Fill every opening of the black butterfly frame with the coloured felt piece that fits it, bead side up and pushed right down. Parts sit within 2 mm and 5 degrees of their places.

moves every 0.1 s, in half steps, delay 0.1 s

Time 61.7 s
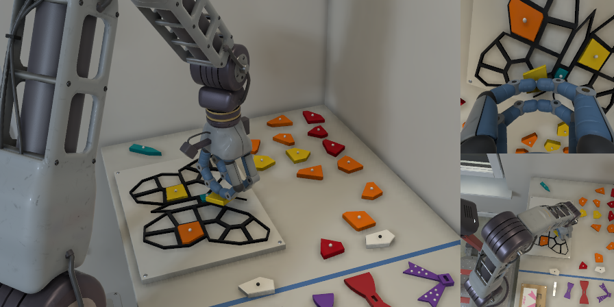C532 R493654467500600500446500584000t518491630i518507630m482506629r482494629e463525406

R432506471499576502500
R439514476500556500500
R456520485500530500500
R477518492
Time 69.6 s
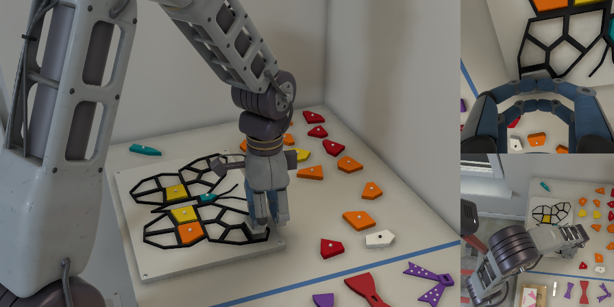C532 R512657450500600500482500598000t518492630i518507630m482506630r482494630e472525400

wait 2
R501504498
R501508498500502500500
R501512498
R500514500
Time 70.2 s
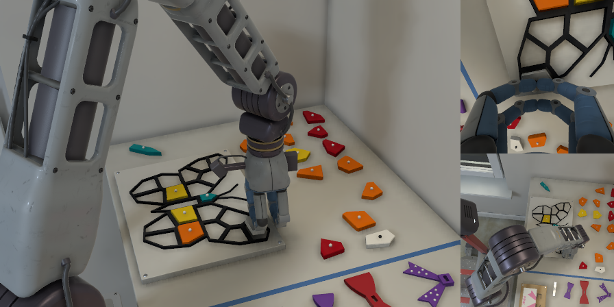C532 R512658450500600500482500598000t518492630i518507630m482506630r482494630e472526400

R500514500
R500514500
hold
hold
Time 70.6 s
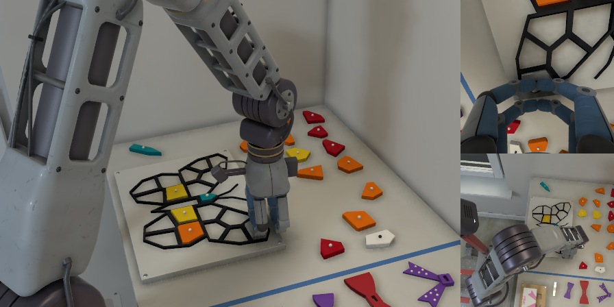C532 R512661449500600500483500599000t518492630i518507630m482506630r482494630e473527402

hold
R500500500t500501500i500497499m500497499r500503499
R500498500t500499500i500499500m500499500r500501500
Ri500501500m500501500r500499500
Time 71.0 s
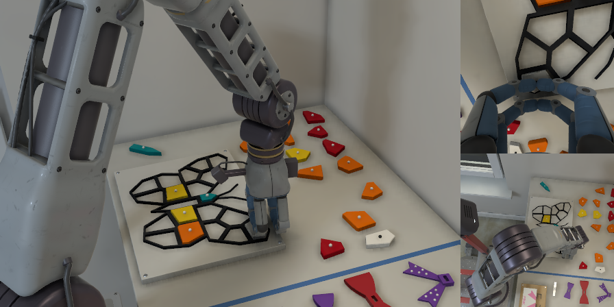C532 R512661450500600500483500599000t518492630i518507630m482506630r482494630e473527402

R500498500t500499500
Rt500499500i500502500m500501499r500499499
Rt500495501i500505501m500506500r500494500
Rt500494501i500507501m500507500r500493500
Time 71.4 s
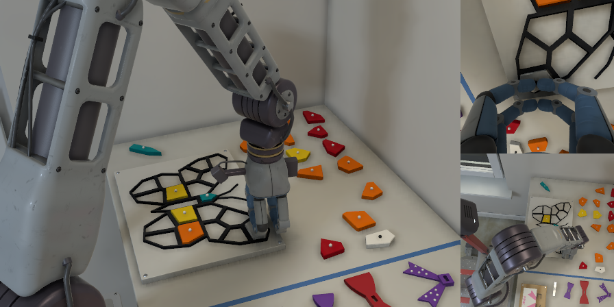C532 R512661449500600500483500599002t518490630i518508630m482508630r482492630e473527402

Rr500493500
Rt500498500r500496500
hold
R504494500m500501500
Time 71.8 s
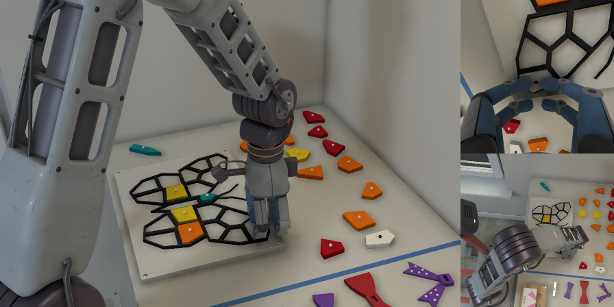C532 R512661449500600500483500598014t518485630i518515631m482514630r482485630e473527402

R512484497
R533478488
R560480478500502500500
R583488468500504500500
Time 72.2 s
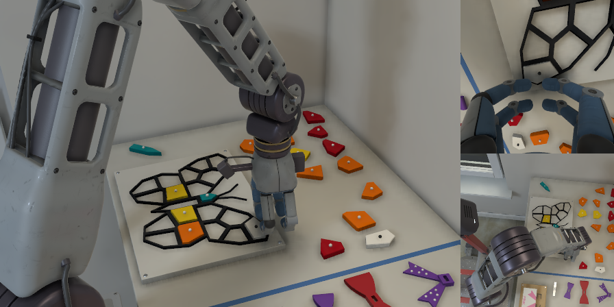C532 R517657448500600500483500599014t518485630i518515631m482515630r482485630e473526400

R596494465500504500500
R596502465500504500500
R590510467498504499500
R572516474
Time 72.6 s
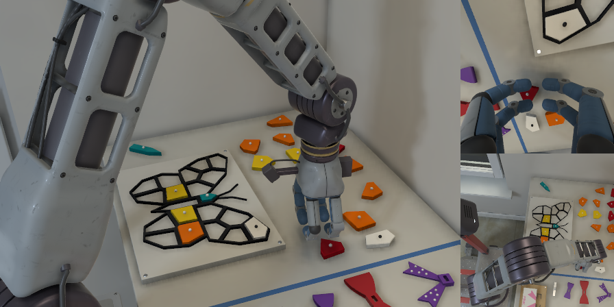C532 R535657441499600500486500599014t518485630i518515631m482515630r482485630e482528398

R544520484
R520516493
R508508497
R503502499
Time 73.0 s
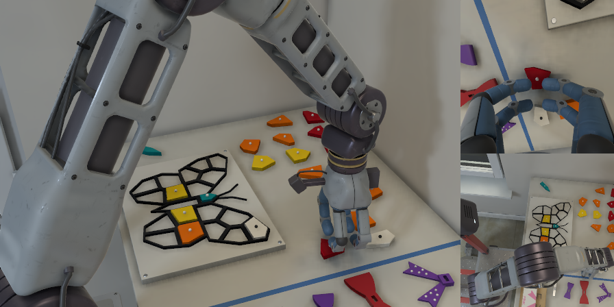C532 R543660438500600500486500599014t518485630i518515631m482515630r482485630e489532398

hold
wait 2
R499508502t500504500i500496500m500497500r500503500
R498516504t500505500i500495500m500495500r500505500
R497520501t500505500i500495500
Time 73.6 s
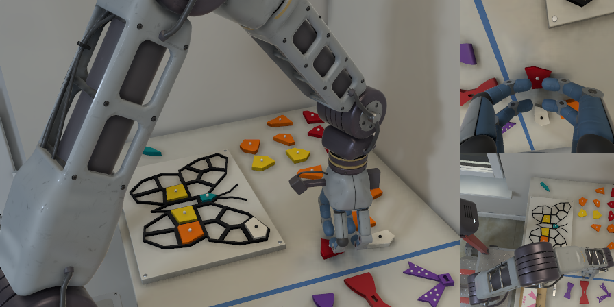C532 R544660438500600500486500599013t518485630i518514631m482515630r482485630e489532398

R498518499t500504500i500495499m500495500r500505500
Rt500503500i500495499m500495500r500505500
Rt500503500i500495500m500495500r500505500
Rt500499500i500500501m500498500r500502500
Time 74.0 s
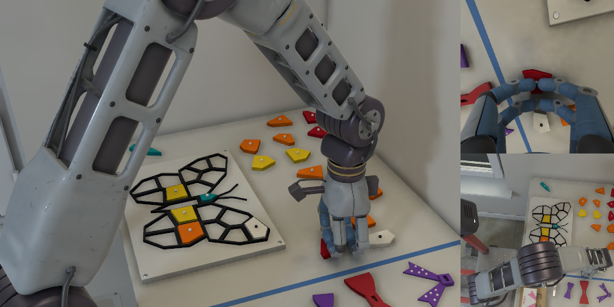C532 R543664438500600500486500599001t518491630i518508630m482509631r482491631e491533400

Rt500500499i500497498m500498498r500502498
R500502500t500502498i500495497m500496497r500504497
Ri500496497
Rt500504499i500495498m500496498r500504498
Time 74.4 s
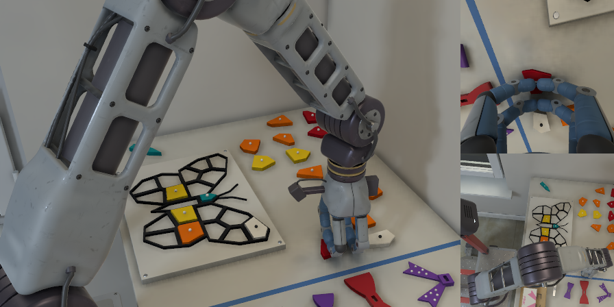C532 R543664438500600500486500599001t518491630i518507630m482507630r482493630e491533400

R500492500m500495498r500505498
R500476500
R489460504501490498500t500503498i500494497
R467452512500468500500
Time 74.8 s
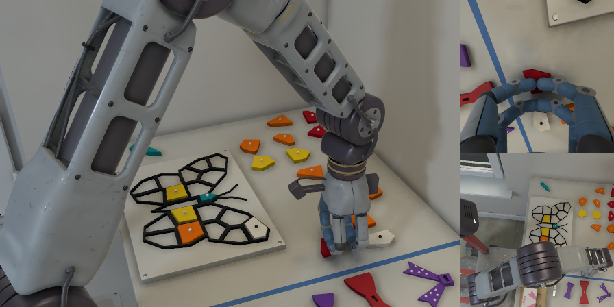C532 R543662438500600500486500599000t518492631i518508631m482506630r482494630e490532399

R446458518500448500500
R434476522500432500500
R431490523500426500500
R430498522499422502500
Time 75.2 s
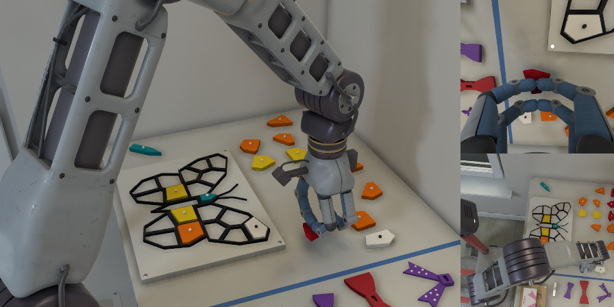C532 R534654442501600500456500590000t518491630i518507631m482506630r482494630e481528397

R428500521499422502500
R426500520502422501500
R425500518502422501500
R426500516500422500500
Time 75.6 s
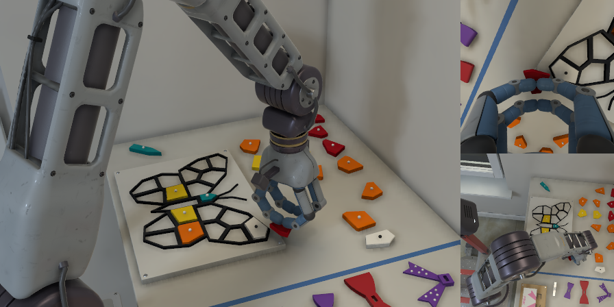C532 R520654446500600500416500554000t518492630i518507631m482506630r482494630e473525397

R426504516499426502500
R424508515499434502500
R434514511499450502500
R456518507500474500500
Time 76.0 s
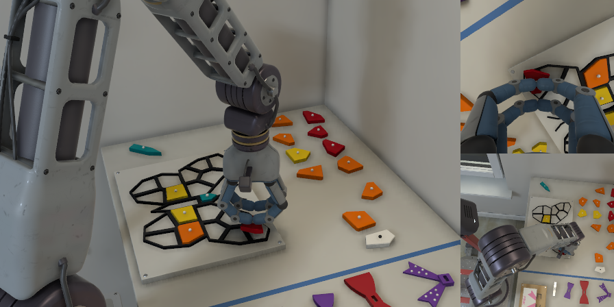C532 R503655449500600500400500502000t518492630i518507631m482506630r482494630e465523398

R477516503
hold
R497502501
hold
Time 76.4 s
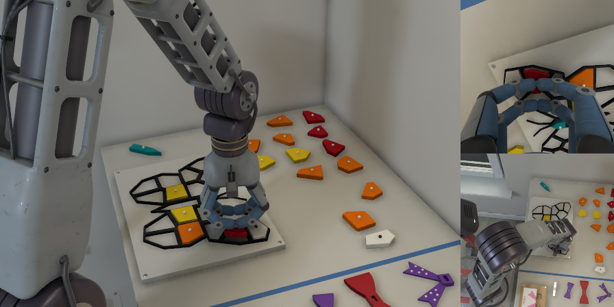C532 R498657450500600500400500495000t518492630i518507631m482506630r482494630e464523399

hold
hold
R500504500502498501500
R500508500502496501500
R500512500
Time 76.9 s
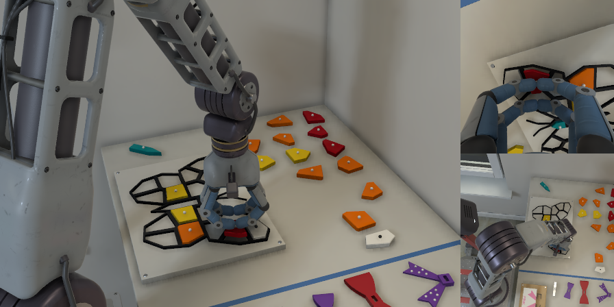C532 R498658450500600500400500494000t518492630i518507631m482506630r482494630e465523399

R502514501
R502514501
R500512500
R500508500
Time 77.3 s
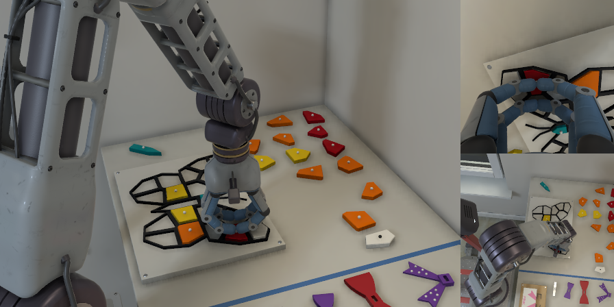C532 R498661450500600501400500493000t518492630i518507631m482506630r482494630e466524400

hold
hold
R500500500t500501500i500497499m500498499r500502499
R500498500t500500501i500499500m500499500r500501500
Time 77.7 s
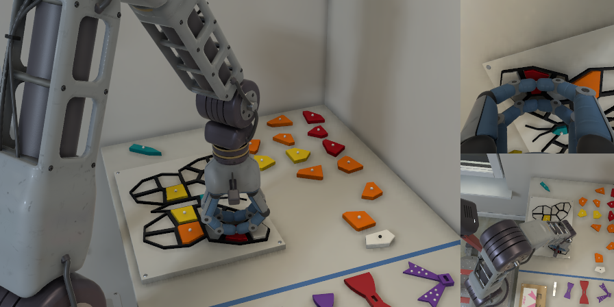C532 R498661450500600500400500493000t518492630i518507630m482506630r482494630e466524401

Rt500499500i500501500m500501500r500499500
hold
Rt500498500i500502500m500501500r500499500
Rt500497500i500504500m500504500r500496500
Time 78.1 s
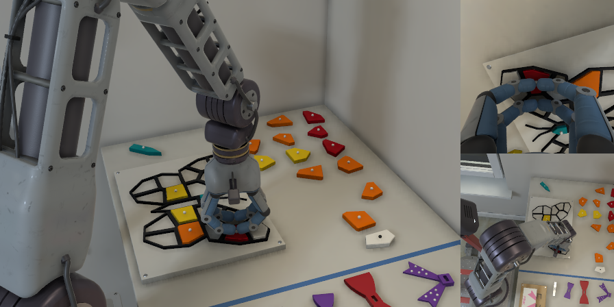C532 R498661450500600501400500493001t518491630i518507630m482507630r482493630e466524401

Rt500494500i500507500m500507500r500493500
Rt500496500
hold
Rm500502500r500498500
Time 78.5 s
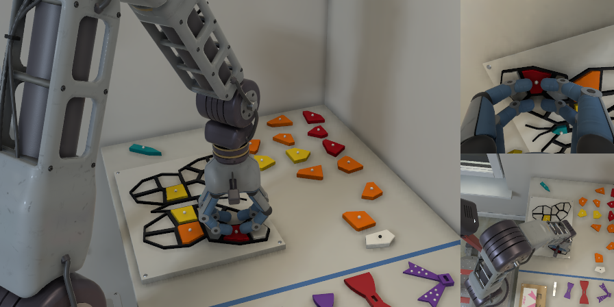C532 R498661450500600501400500493012t518485630i518514630m482513631r482487630e466524401

R502496501
R512486503
R533478505500506500500
R567478511500526500500
R593486516498548499500
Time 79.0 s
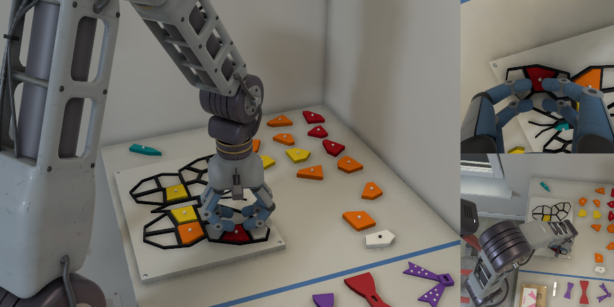C532 R501658451500600501400500494013t518485630i518515630m482515631r482485630e466524400

R610494517498568499500
R615500517500578500500
R616502515500580500500
R612502513500580500500
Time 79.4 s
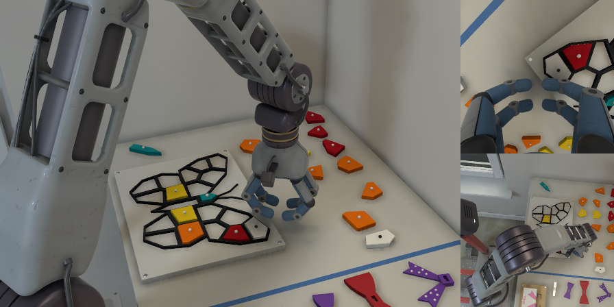C532 R521656454500600500407500536013t518485630i518515630m482515631r482485630e477528403

R610500513499580497500
R609502510499578497500
R606506511501570498500
R594512510500554500500
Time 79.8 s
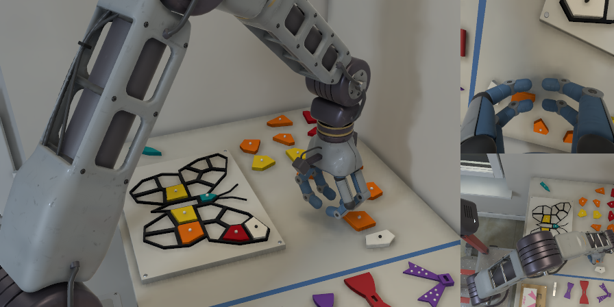C532 R544656456500600500439500579013t518485630i518515630m482515631r482485630e489535407

R564516508500530500500
R534518506501512498500
R512512503501502498500
hold
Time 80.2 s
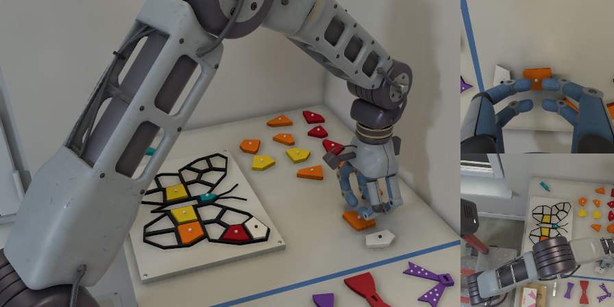C532 R558659458499600500462500592013t518485630i518515630m482515631r482485630e498543409

R500500500
hold
hold
R500508500t500501500m500499500
R500516500t500505500i500496500m500496500r500504500
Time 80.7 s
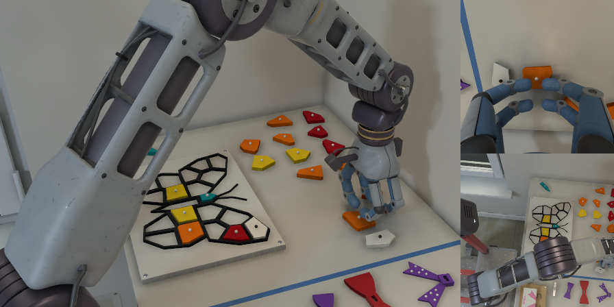C532 R558660458500600500462500592013t518485630i518515630m482515631r482485630e498543410

R500520500i500495500m500495500r500505500
R500516500t500504500m500495500
R500510500t500503500i500495500m500495500r500505500
Rt500503500i500495500m500495500r500505500
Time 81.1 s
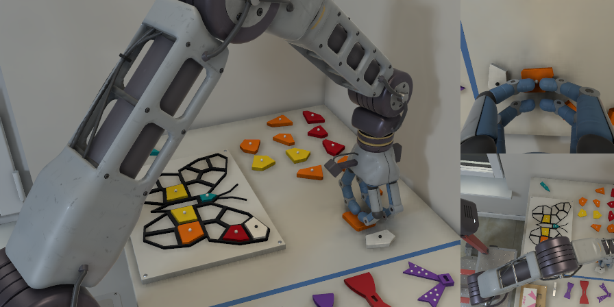C532 R558663458500600500461500592005t518490630i518511630m482510631r482489630e500544410

Rt500499500i500495500m500495500r500505500
Rt500499499i500499499m500499499r500501499
Rt500502498i500497497m500497497r500503497
Rt500504498i500497497m500496497r500504497
Ri500496498
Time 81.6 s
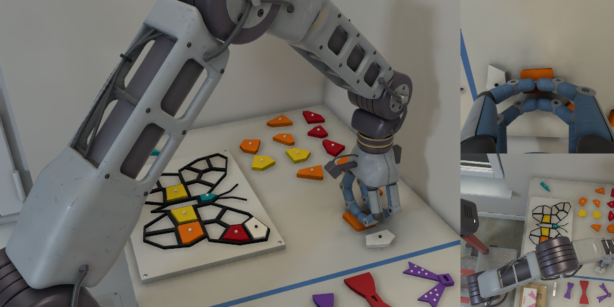C532 R558664458500600500461500592001t518491630i518507630m482506630r482493630e500544411

R500492500i500495498m500495498r500505498
R500476500
R484458506t500504498
R455448518i500494497
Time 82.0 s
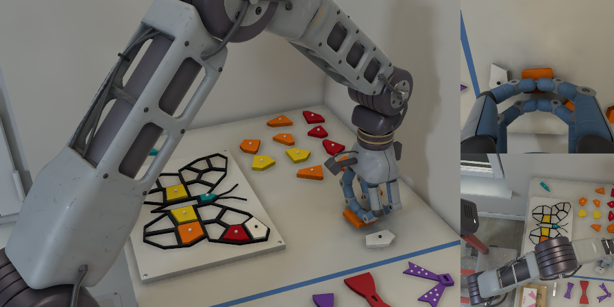C532 R558661458500600500461500592000t518491630i518507630m482506630r482494630e499544410

R421454531500502500500
R400476540
R388494543500504500500
R386500542
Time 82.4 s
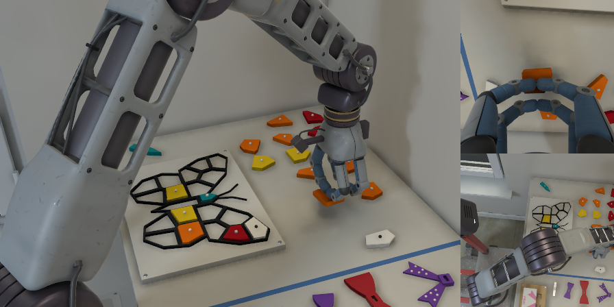C532 R542654465500600500462500593000t518491630i518507631m482506630r482494630e489537409

R384498541
R385500544499502502500
R385500544499504502500
R385500544
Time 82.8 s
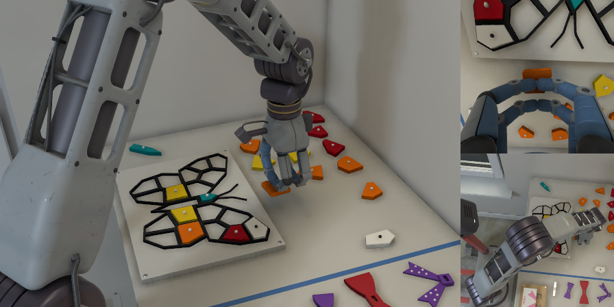C532 R519654473500600500464501593000t518491630i518507631m482506630r482494630e477533412

R384500541502504501500
R385500544
R385500544500504500500
R385500544
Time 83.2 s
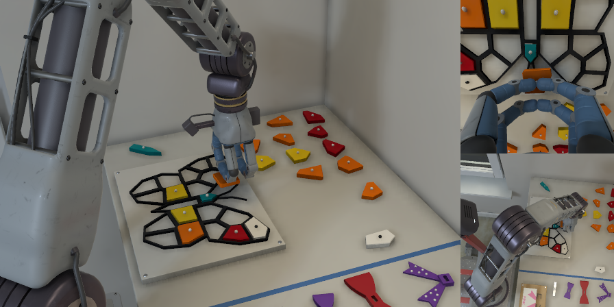C532 R496654482501600500467500594000t518492630i518507631m482506630r482494630e467531415

R390504542499502502500
R398508539501502503500
R419514530
R448518519
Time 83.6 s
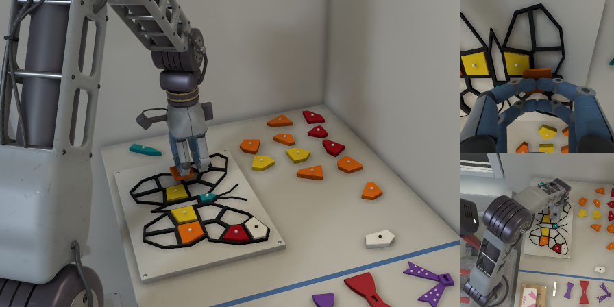C532 R474655490500600500468500595000t518492630i518507631m482506630r482494630e457531419

R476518509
R492512503
hold
hold
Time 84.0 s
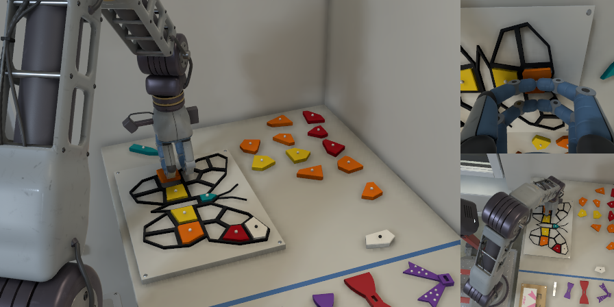C532 R469658492500600500468500595000t518492630i518507631m482506630r482494630e455533422

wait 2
R500502500
R502506501500502500500
R502512501
R500514500
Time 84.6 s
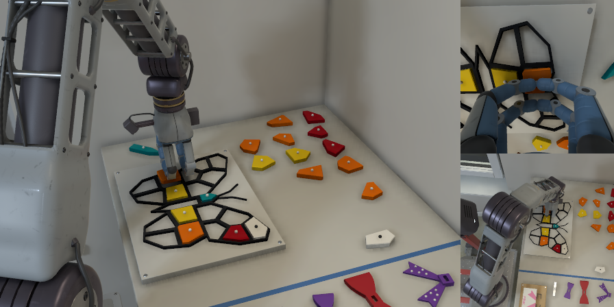C532 R469658492500600500469500595000t518492630i518507631m482506630r482494630e455533423

R500514500
R500512500
R500508500
hold
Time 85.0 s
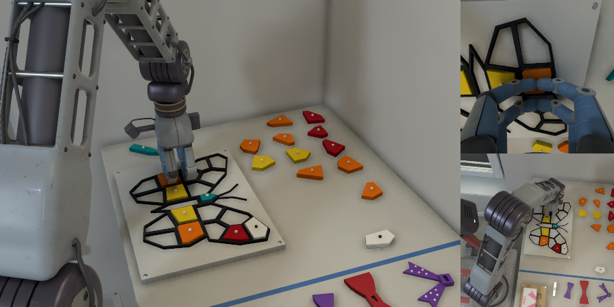C532 R469661492500600500469500595000t518492630i518507630m482506630r482494630e455534424

hold
R500502500t500502500i500497499m500497499r500503499
R500498500t500500501i500499500m500499500r500501500
Rt500499500i500501500m500501500r500499500
hold
Rt500498499i500502499m500501499r500499499
